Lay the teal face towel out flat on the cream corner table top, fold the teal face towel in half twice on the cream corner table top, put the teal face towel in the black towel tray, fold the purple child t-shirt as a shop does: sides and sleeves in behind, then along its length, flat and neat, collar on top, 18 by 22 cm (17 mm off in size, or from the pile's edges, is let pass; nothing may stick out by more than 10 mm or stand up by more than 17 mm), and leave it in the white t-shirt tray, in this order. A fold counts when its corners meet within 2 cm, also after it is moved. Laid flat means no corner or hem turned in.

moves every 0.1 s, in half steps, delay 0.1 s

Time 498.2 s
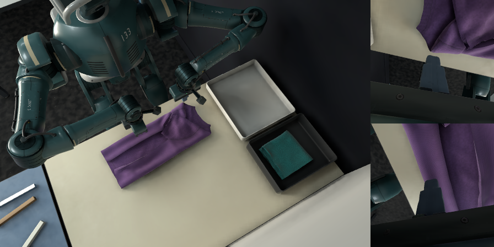C566 R449745352496600506546507412000e393669307 L494744384494599512413501450000e555682425

R502514501498498499500 L498518499498500499500
R503524503497498497500 L497526497494498498500
R503530503 L497534497494498498500
R503534503497500497500 L497538497494498498500
R503534503497500497500e516510503 L495538496493500496500
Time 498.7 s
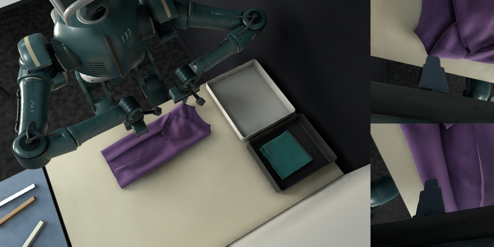C566 R450750353497600505547506412000e394672307 L494750383495599510414501449000e555684424

R503532503497500497500 L497536497493500496500
R503532503497500497500 L497536497494498498500
R503528503 L497530497496498499500
R503518503498498499500 L498520499497500497500
L498510499
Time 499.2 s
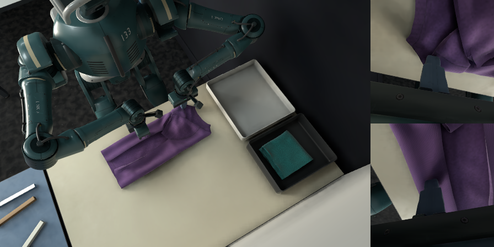C566 R450759354499600502547503412000e397676308 L493759383497600504414500448000e554689423

R500502500
L500500500
hold
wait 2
R500502500 L500502500
hold
